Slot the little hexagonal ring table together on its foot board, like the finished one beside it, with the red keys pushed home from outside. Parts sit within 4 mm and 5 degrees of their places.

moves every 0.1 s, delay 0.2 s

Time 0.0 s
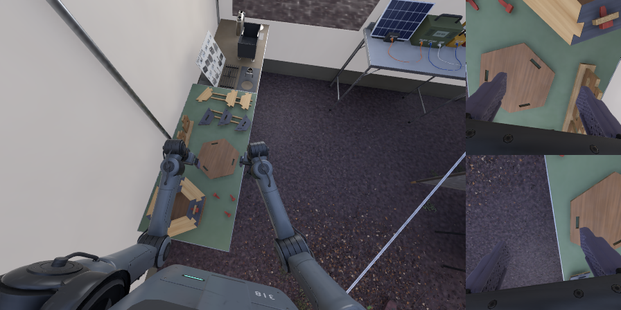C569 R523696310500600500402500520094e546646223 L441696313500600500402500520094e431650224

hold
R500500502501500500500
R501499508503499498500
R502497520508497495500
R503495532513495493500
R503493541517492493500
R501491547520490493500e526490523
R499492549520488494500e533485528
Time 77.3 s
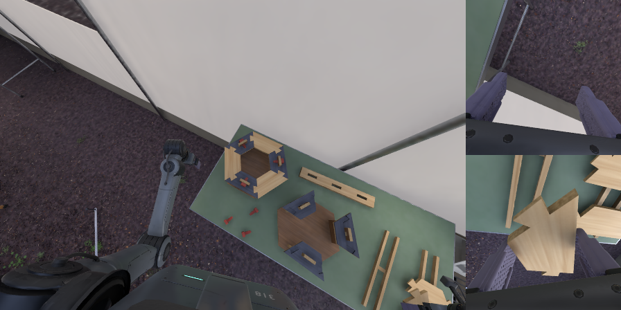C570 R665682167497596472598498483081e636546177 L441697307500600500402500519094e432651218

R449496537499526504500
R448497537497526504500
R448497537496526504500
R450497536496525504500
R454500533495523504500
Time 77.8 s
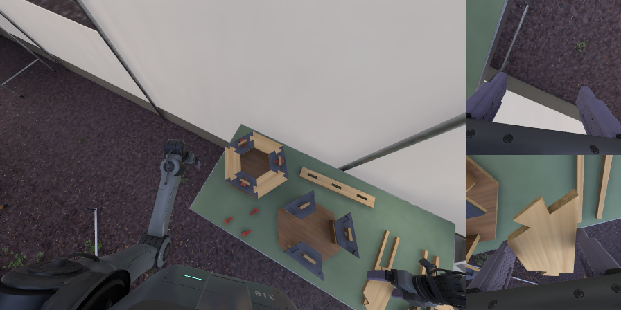C570 R636680188478595476578502437081e635546176 L441697307500600500402500519094e432651218

R460503528495521504500
R470508521497515503500
R482511513498509502500
R492507506
hold
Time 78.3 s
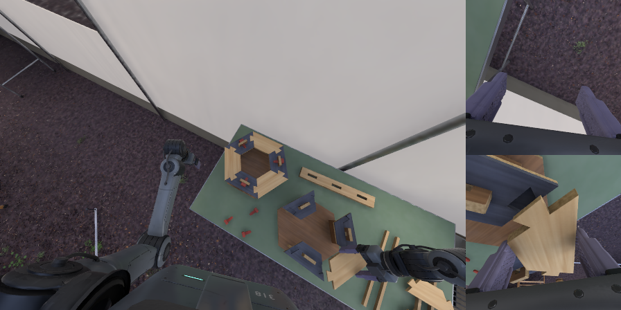C569 R615679207463591481546500411081e639552179 L443695311500600500402500519094e434649221

R501500500500500500500
hold
hold
R501502499
R501504498500501500500
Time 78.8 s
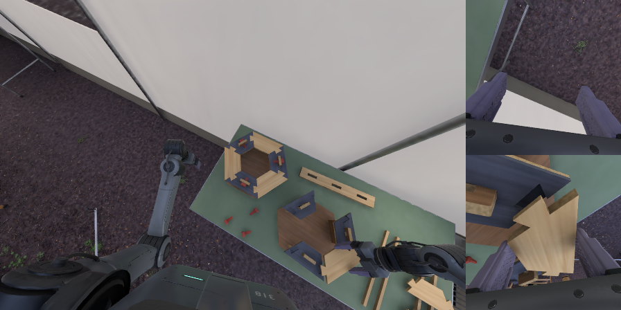C570 R611683206462591481543500410081e637557177 L441697307500600500402500519094e432651218

R501505499
R500505500
R500504500
R500503500
R500502501
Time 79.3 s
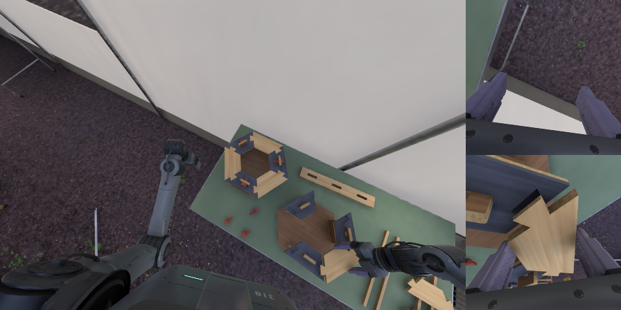C570 R611685205462591482543500409081e638559177 L441697307500600500402500519094e432651218

R500502502
R500502501
R500502500
R500502500
R500503500
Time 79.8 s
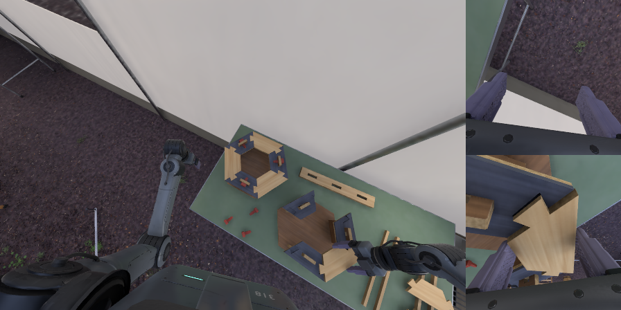C570 R611687206462591482543500410081e638560177 L441697307500600500402500519094e432651218

R500504500
R500504500
R500504500
R500504500
R500500500
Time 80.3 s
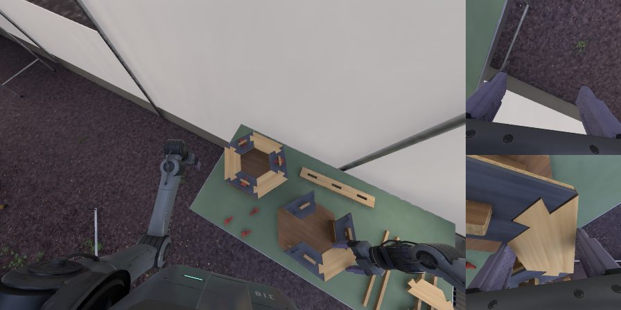C570 R611689206462591482543500410081e638562178 L441697307500600500402500519094e432651218

hold
hold
hold
hold
hold
R500500500500500500514
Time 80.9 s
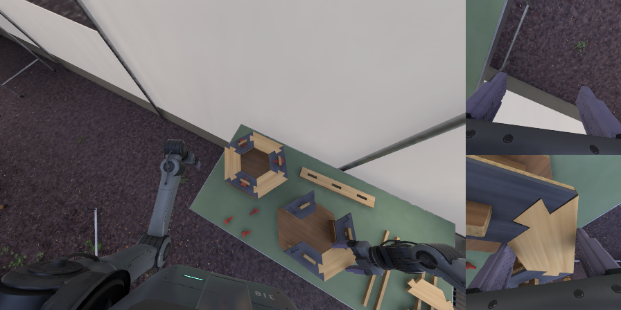C570 R611689206462591482543500410081e638562178 L441697307500600500402500519094e432651218

hold
hold
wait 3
R501498501
R503492502
R506484501
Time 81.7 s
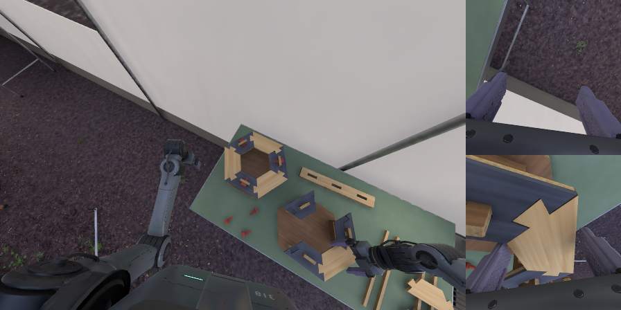C570 R611689205462591482543500410094e638562178 L441697307500600500402500519094e432651218

R506476499500501499500
R510472493499503497500
R523474481497506493500
R536483471495509489500
R545498465495512486500
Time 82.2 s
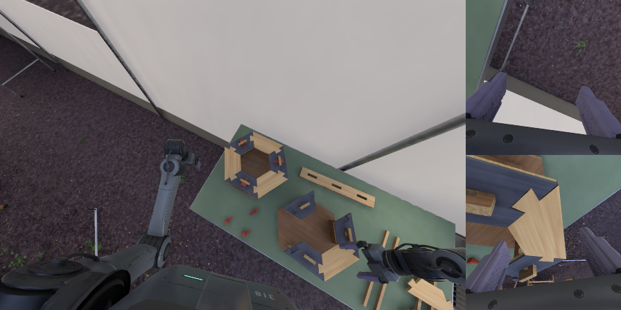C569 R617675207465592482539497408094e638550179 L443695311500600500402500519094e434649221

R548510464496513485500
R550514465496513485500
R553515468497514485500
R555516472498514484500
R555515475498514483500
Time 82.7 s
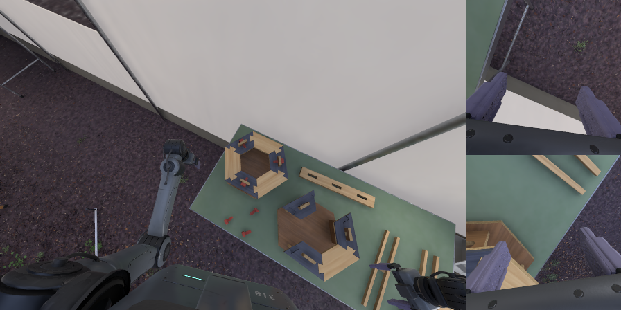C570 R642679185485597480514482403094e634542174 L441697307500600500402500519094e432651218

R557515478499514483500
R559515481500514484500
R559515484500514484500
R560515487501513483500
R560514490502513483500
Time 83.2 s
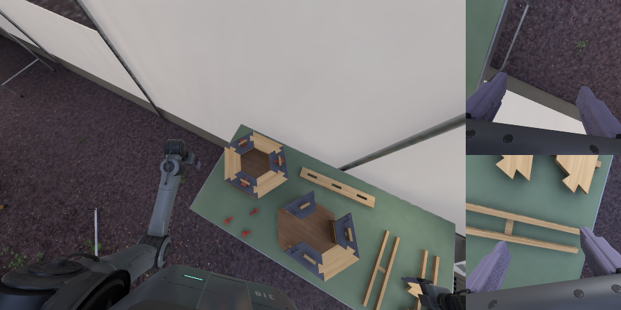C570 R673687172509597479481481404094e636550174 L441697307500600500402500519094e432651218

R559514492502513484500
R556513495503512485500
R548511497503510487500
R536508498503507490500
R523506500502505493500
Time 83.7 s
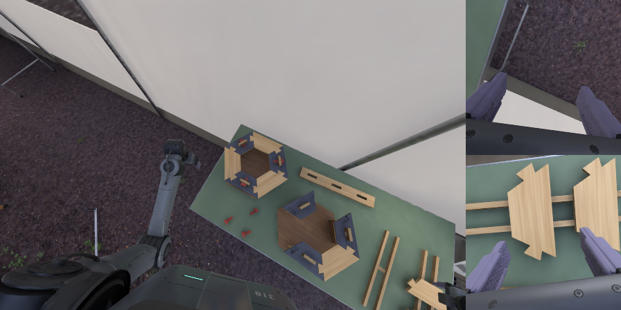C570 R705694167532592478455494411094e638568176 L441697307500600500402500519094e432651218

R511504500
hold
R500500501
hold
hold
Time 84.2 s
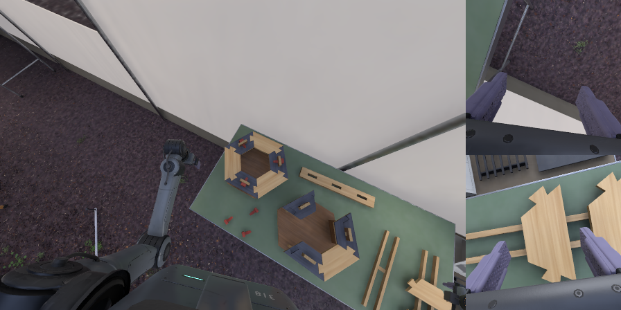C570 R714697167538590478449500414094e637577178 L441697307500600500402500519094e432651218

R500510500
R500520499501500501500
R500527498
R502528498501500501500
R503525498
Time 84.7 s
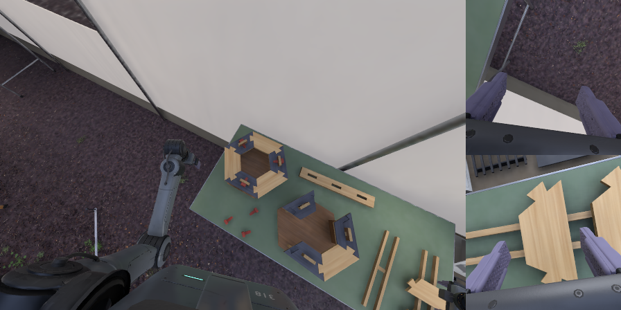C570 R714702167537590478449500414094e637582179 L441697307500600500402500519094e432651218

R504519497500500500495
R504513497
R503508498
R502504499
hold
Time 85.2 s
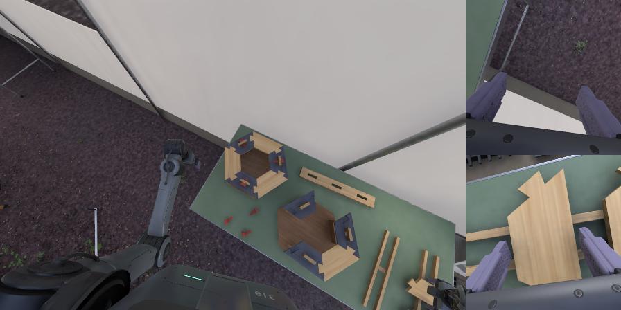C570 R716713165536591479449500414089e631601183 L441697307500600500402500519094e432651218

hold
R501499500500500500479
hold
R500500500
hold
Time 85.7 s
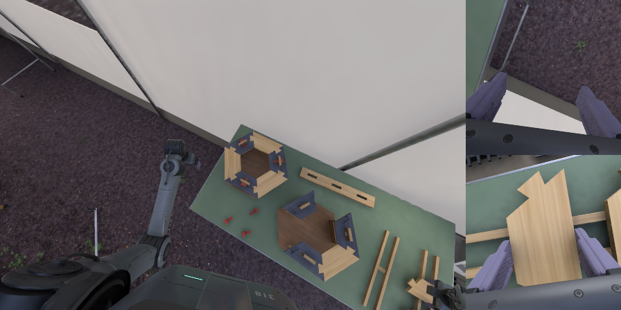C570 R716714165536591479449500414081e630604184 L441697307500600500402500519094e432651218

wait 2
R498493501
R495486503
R491477508499494503500
R483474515497487507500
R472473524496478511500
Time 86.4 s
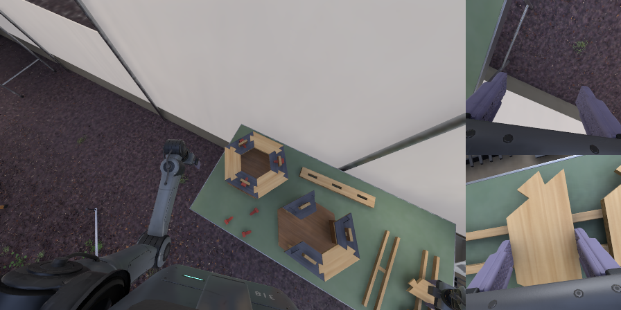C570 R715711166537591479449500414081e633597182 L441697307500600500402500519094e432651218

R462474531495471513500
R457476534495467514500
R456478536496465515500
R456479537498464514500
R456479537499464513500e497474491
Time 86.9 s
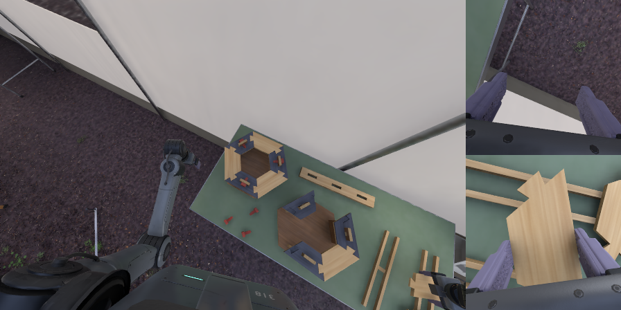C570 R699697179527595485492487401081e638569177 L441697307500600500402500519094e432651218

R456479537500464513500e496476492
R456479537501463512500
R456479536502463511500
R456479536503463510500
R457478536504463509500
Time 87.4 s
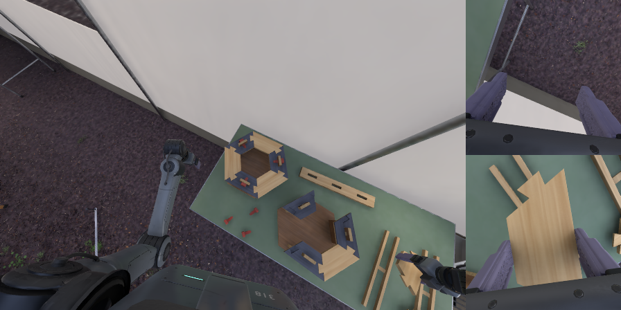C570 R675685199510599496559490420081e636553173 L441697307500600500402500519094e432651218

R456478537506464509500
R456478537507464508500
R457478536509464507500
R457478536510464506500
R457478536510464505500
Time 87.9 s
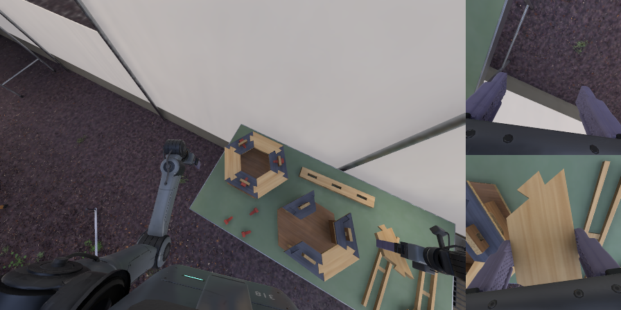C570 R650673219494600506597507477081e634543173 L441697307500600500402500519094e432651218

R457478537512464504500
R457479536513465504500e501503500
R457483535514466503500
R458492535515467503500
R464514530513472502500
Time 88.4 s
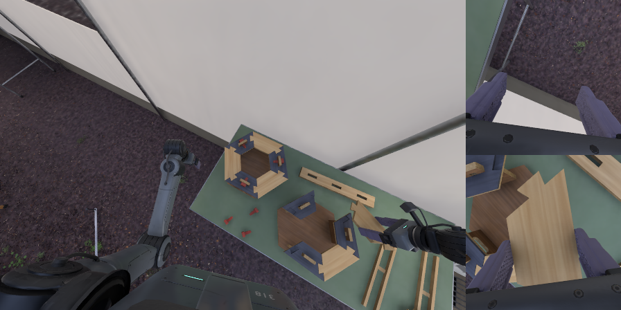C569 R628658242477596516588513547081e635539177 L443695311500600500402500519094e434649221

R472536523511479501500
R484547513507488500500
R494546504
R500537500500499500500
R501526500
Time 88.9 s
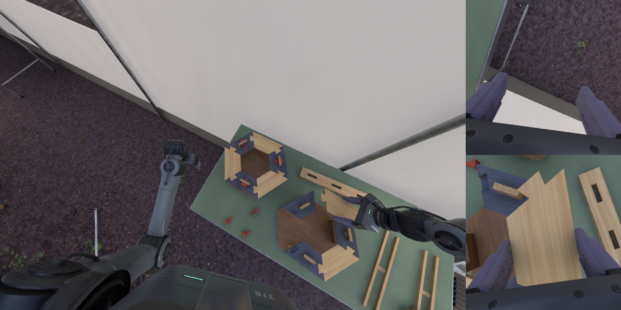C569 R611670256465591523557501582081e640557182 L443695311500600500402500519094e434649221

R501514500
hold
hold
R500499500
hold
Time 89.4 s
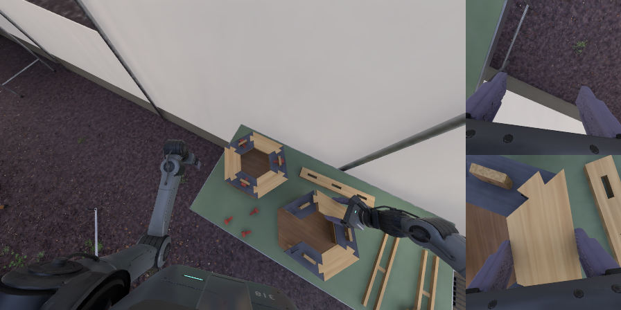C569 R611682256465591523556501583081e640568184 L443696311500600500402500519094e434649221

R500501501501500499500
R501503502
R501505501
R500505501
R500504500
R500503499
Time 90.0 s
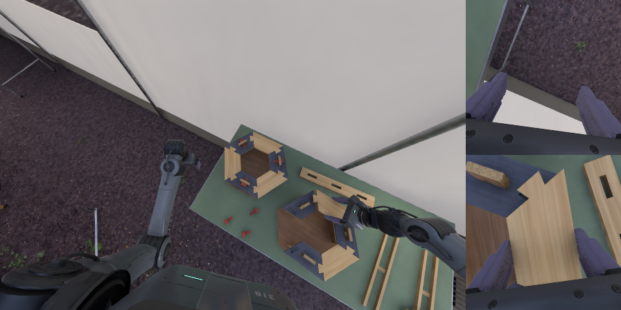C569 R611683256466591524556499583081e640569184 L443696311500600500402500519094e434649221

R500502499
R499502499
R499502499
R500502500
R501502500
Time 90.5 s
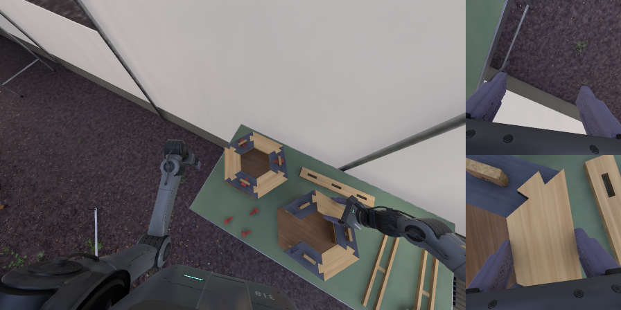C569 R611685256466591524556499583081e640571184 L443696311500600500402500519094e434649221

R500503500
R500504500
R500504500
R500504500
R500504500
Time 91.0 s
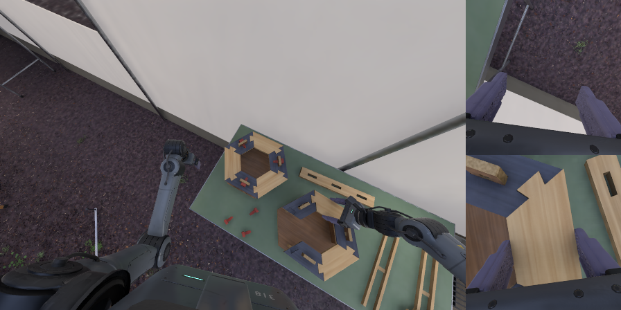C569 R611687256466591524556499583081e640572185 L443696311500600500402500519094e434649221

hold
R500500500
hold
hold
hold
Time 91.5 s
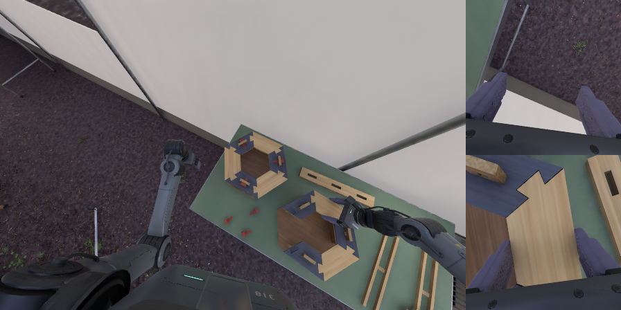C569 R611688256466591524556500583081e640573185 L443696311500600500402500519094e434649221

hold
hold
R500500500500500500513
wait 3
R501498499
R503493498
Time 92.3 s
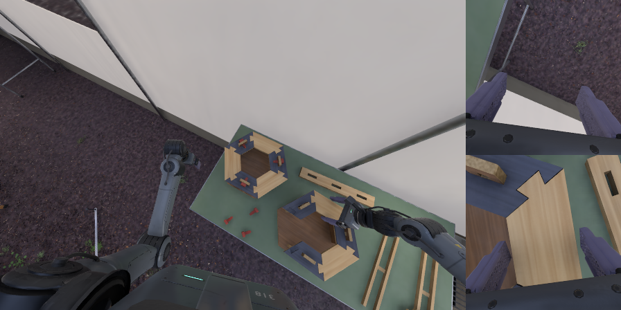C569 R611688256466591524556500583094e640573185 L443696311500600500402500519094e434649221

R505486497
R505477496500500499500
R507471491499500498500
R517471477498500496500
R526477464496499493500
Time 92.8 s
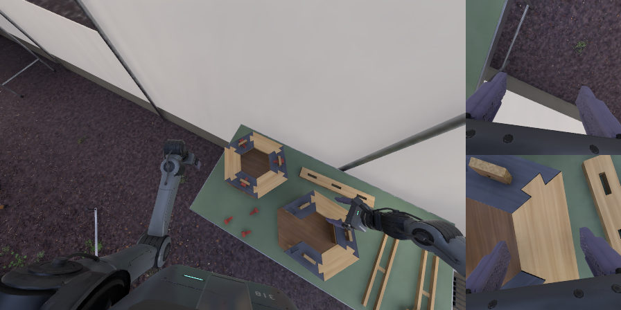C569 R613680254467591524556499583094e640566184 L443696311500600500402500519094e434649221

R533489455494499491500
R535499451494499491500
R536504449494499490500
R537506449494500490500
R537507450494500490500
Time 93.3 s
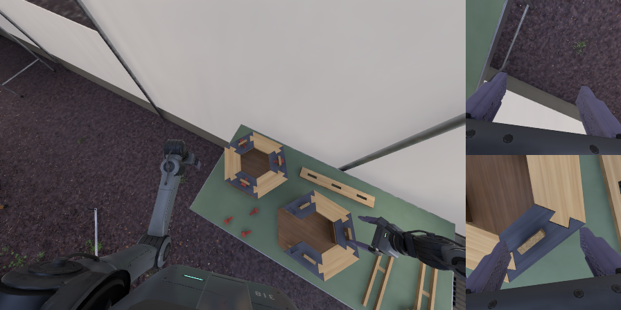C569 R629672232481597515555498584094e637543180 L443696311500600500402500519094e434649221

R537507449494499490500
R537507450494499490500
R537506449494499490500
R537506450494499490500
R537506449493500490500
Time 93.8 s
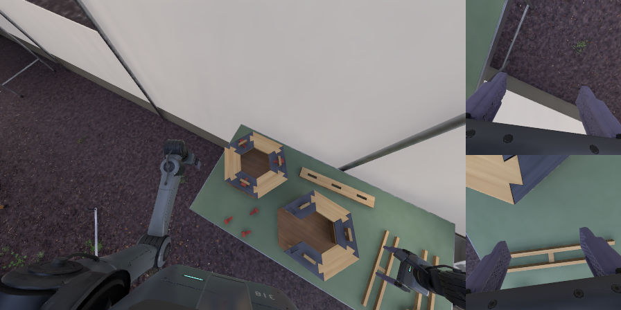C569 R650676204500600504553497584094e635535180 L443696311500600500402500519094e434649221

R536506450493500490500
R537505450494499490500e502508496
R537505449494499489500
R536506450494499490500
R536509450493499490500
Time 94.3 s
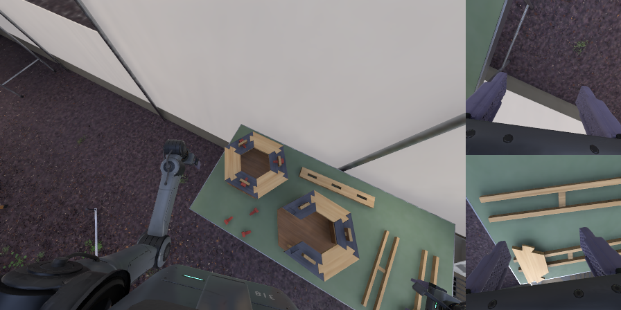C569 R671679176519598492552497585094e635538180 L443696311500600500402500519094e434649221

R534513453494499490500
R529520459495500491500
R522526469496500494500
R513527483497500496500
R505523493
